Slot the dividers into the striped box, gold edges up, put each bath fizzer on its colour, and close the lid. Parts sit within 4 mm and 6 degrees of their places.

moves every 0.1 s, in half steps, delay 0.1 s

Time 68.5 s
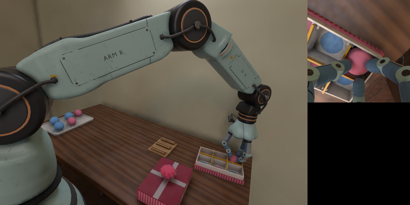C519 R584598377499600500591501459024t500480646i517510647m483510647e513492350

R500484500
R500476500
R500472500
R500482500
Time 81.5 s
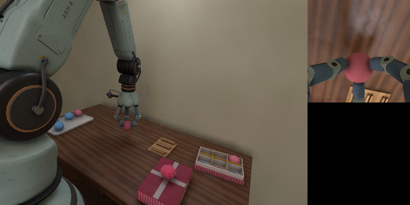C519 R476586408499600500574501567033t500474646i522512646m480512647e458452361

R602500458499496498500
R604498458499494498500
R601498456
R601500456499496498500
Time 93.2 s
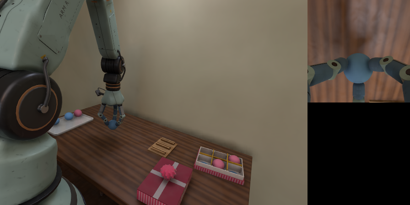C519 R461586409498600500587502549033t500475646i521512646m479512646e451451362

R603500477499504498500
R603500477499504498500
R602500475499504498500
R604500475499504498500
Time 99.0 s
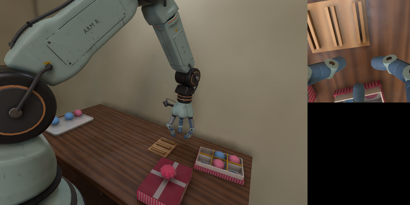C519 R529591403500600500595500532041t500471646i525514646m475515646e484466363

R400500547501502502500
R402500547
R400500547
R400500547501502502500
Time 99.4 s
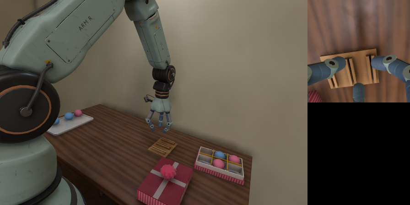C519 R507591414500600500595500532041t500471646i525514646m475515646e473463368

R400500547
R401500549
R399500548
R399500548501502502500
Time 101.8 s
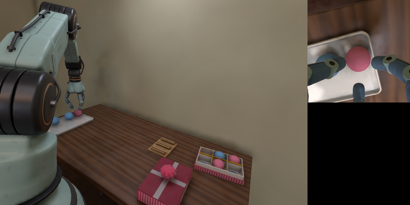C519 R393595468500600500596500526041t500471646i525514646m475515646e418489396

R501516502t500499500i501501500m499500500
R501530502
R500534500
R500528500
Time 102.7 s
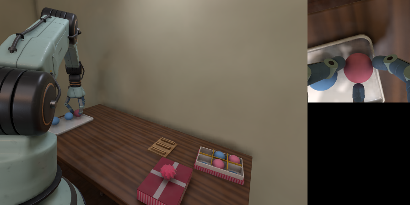C519 R393601469499600500596501526043t500470646i526515646m474515646e417493398

hold
Ri496498500
Rt500504500i496498500m504498500
Rt500499500i499499500m501500500
Rt500503499i495497498m505497498
Rt500507497i490494495m509495496
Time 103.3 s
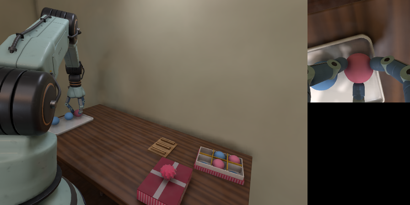C519 R393601469499600500596501526036t500474647i522513647m477513647e417493398

Rt500510496i487493494m512493494
R500492500i488493495m511494495
R500476500
R503452497
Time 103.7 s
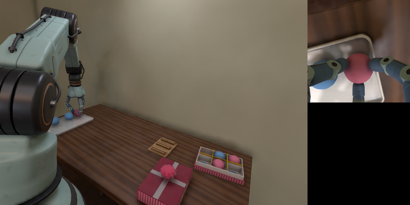C519 R393600469499600500596500526033t500475646i521512646m479512646e417492398

R507430495i489494495
R531432486498502501500
R566456470498506501500
R591478458500508500500
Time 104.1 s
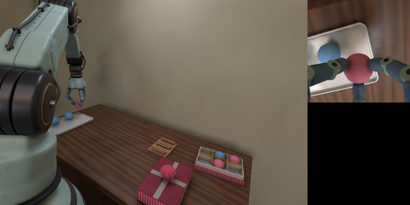C519 R398587466499600500597501525033t500475646i521512646m479512646e420484394

R600492453500508500500
R601498450499508498500
R601500450497508499500
R600500453498508501500
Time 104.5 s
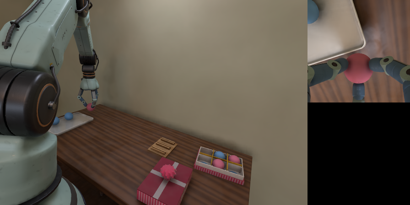C519 R419586456499600500598501519033t500475646i521512646m479512646e431472387

R601500452500506500500
R600500453499506498500
R600500453499508498500
R598500453499508498500
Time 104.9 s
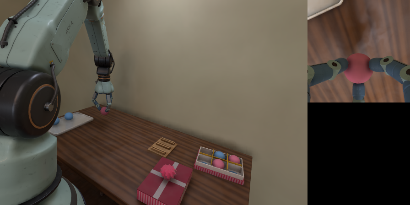C519 R441586445499600500599501514033t500475646i521512646m479512646e442465381

R600500453499508498500
R598500453497506499500
R600500453498506501500
R601500452500508500500
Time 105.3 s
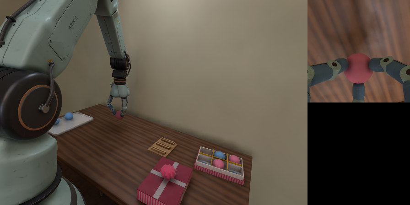C519 R463586435499600500600501508033t500475646i521512646m479512646e452461375

R600500453499508498500
R601500452499508498500
R600500453499508498500i490493495m510493496
R600500453499506498500
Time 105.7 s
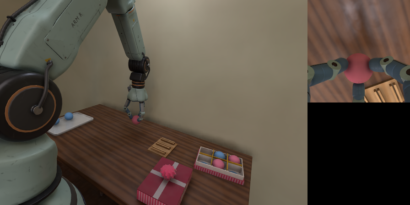C519 R485586424498600500600502502033t500475646i521512646m479512646e461459370

R600500453499506498500
R600500453499508498500
R600500453499508498500
R599500451500508500500
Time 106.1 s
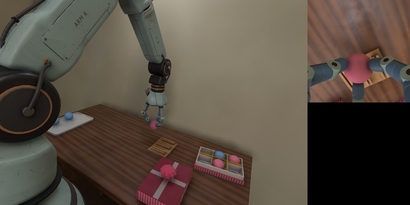C519 R507586414499600500600501497033t500475646i521512646m479512646e471460365

R600500453500508500500
R600500453499506498500
R600498453497506499500
R600500453497508499500
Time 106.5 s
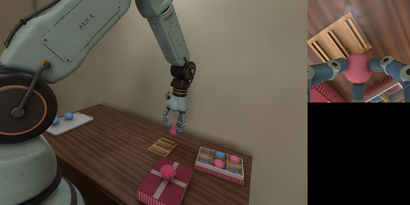C519 R529586403498600501600502491033t500475646i521512646m479512646e481462361

R599500451499508498500
R593502453499508498500
R588504457499508498500
R572510465
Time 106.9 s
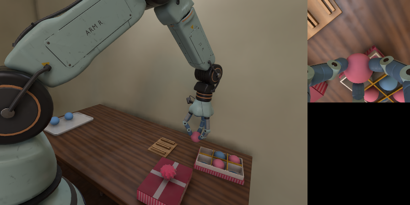C519 R550586393498600500599502485033t500475646i521512646m479512646e491468357

R547520477500504500500
R524520491
R507510497
hold
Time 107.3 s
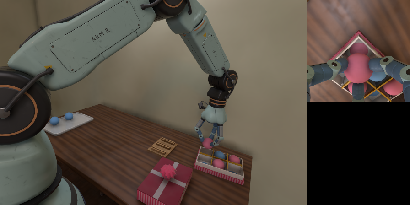C519 R559590388498600500598502483033t500475646i521512646m479512646e499474356

hold
hold
R501512502
R501526502
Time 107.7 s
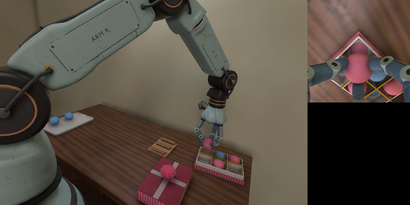C519 R559590388498600500599501483033t500475646i521512646m479512646e499474356

R500536500
R500538500
R500532500
R500524500
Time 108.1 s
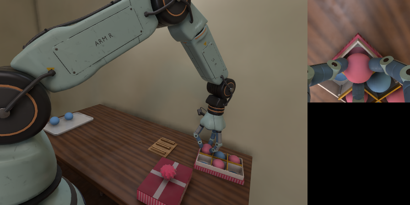C519 R559598388498600500598502483033t500475646i521512646m479512646e501478357

R500512500
hold
hold
Rt500507498i493494497m508495497
Rt500502499i498498499m503498499
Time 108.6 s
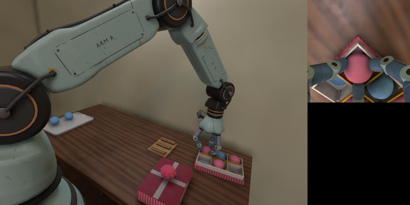C519 R559600388498600500599502483033t500475646i521512646m479512646e502480358

Rt500499500i501501500m499501500
Rt500498500i501501500m498501500
hold
Ri502501500
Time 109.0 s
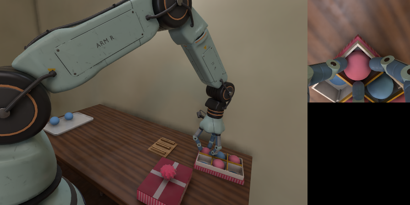C519 R559600388498600500599501483036t500473646i522513646m477513646e502480358

Rm499501500
Rt500499500i502501500m499501500
hold
hold
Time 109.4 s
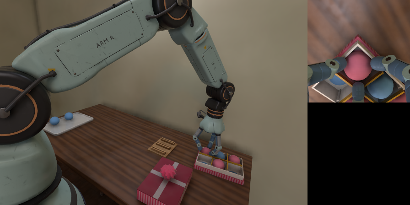C519 R559600388498600500599501483039t500472646i524514646m476513646e502480358

hold
R498482501
R491464504500498500500
R463460515500496500500
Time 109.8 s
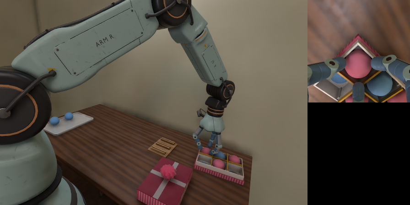C519 R559597389499600500599501483039t500472646i524514646m476513646e501479357

R433468526500494500500m499501501
R412482534500492500500
R403494538500492500500
R403500538501492502500
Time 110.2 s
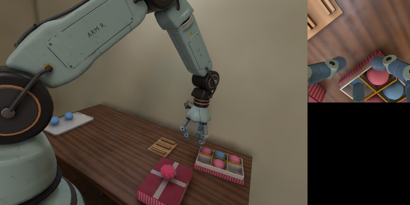C519 R544592395499600500599501488040t500472646i524514646m475514647e492470359

R401500538501492502500
R401500538500492500500
R401500538500490500500
R399500539501490502500
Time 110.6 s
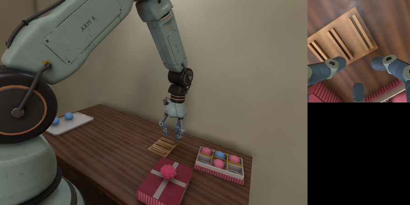C519 R522592403500600500600500494040t500472646i524514646m475514647e482464362

R401500538501492502500
R401500538501492502500
R402500540501492502500
R401500538501492502500
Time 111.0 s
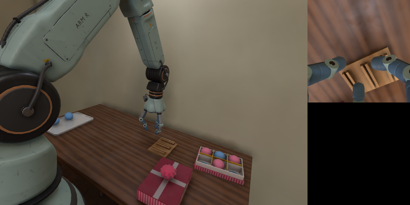C519 R500592412499600500600501501040t500472646i524514646m475514647e472460366

R401500538501492502500
R399500539500492500500
R401500538500490500500
R401500538501490502500
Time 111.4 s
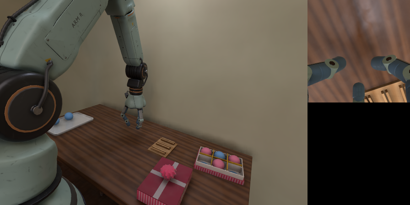C519 R478592420500600500600500507040t500472646i524514646m475514647e462459370

R401500538501492502500
R401500538501492502500
R401500538501492502500
R401500538501492502500
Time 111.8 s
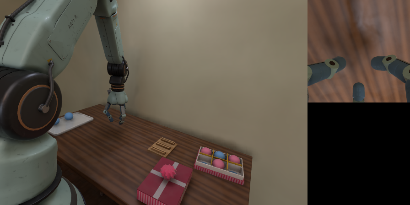C519 R457592428499600500599501514040t500472646i524514646m475514647e452460374

R401500538501492502500
R401500538501492502500
R401500538500490500500
R401498538500490500500
